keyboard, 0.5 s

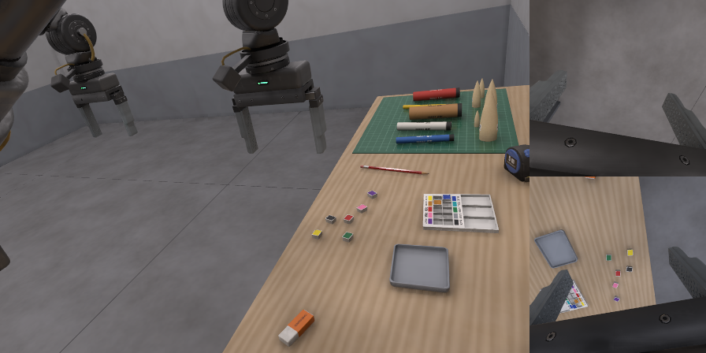R -16 217 531, 0 100 0, -90 0 44, 110. L -397 200 775, 0 100 0, -90 0 44, 110. Camera 474, -10 45 89, 98 22 0

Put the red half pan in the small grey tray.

R> f16 L> f16
